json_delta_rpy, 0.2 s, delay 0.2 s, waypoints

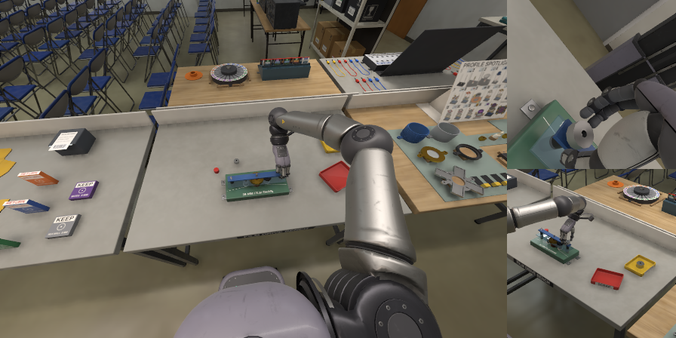R 480 -173 904, 0 0 -100, -100 -1 0, 35, tips 13 15 104, 20 63 105, 6 62 105, -8 34 55. Base. Head -8 55. Camera 123 -11 1450, 57 -8 -82, -14 -99 0

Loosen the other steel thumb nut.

{"arm": {"position": {"x": -0.4, "y": -0.9, "z": 1.1}, "rotation": {"roll": -0.3, "pitch": 0.2, "yaw": -60.2}, "grip": 0.37, "thumb": {"thumb_x": 0.0, "thumb_y": 4.0, "thumb_z": 0.0}, "index": {"index_x": 0.0, "index_y": -4.0, "index_z": 0.0}, "middle": {"middle_x": 0.0, "middle_y": -4.0, "middle_z": 0.0}, "ring": {"ring_x": 0.0, "ring_y": 0.1, "ring_z": -0.2}}, "base": {"forward": 0.0, "left": -0.2, "turn_left": 0.0}, "head": {"pan": 1.0, "tilt": -1.0}}
